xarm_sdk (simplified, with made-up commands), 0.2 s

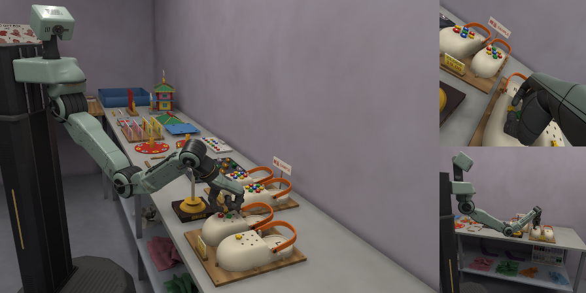R 745 -219 86, 0 0 -100, 90 44 0, 5, tips 22 38 129, 24 71 131, 8 53 78, -14 51 69. Base. Camera 836 -1219 667, -12 94 -33, 99 14 4
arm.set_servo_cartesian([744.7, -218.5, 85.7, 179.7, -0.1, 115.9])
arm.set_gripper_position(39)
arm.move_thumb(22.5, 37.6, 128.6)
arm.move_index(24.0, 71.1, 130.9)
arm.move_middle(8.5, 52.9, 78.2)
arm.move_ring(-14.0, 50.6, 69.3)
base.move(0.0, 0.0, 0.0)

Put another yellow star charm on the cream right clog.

arm.set_servo_cartesian([744.6, -218.6, 85.7, 179.7, -0.1, 115.9])
arm.set_gripper_position(0)
arm.move_thumb(22.5, 39.6, 127.6)
arm.move_index(24.0, 69.1, 129.9)
arm.move_middle(8.4, 52.9, 78.1)
arm.move_ring(-14.0, 50.7, 69.3)
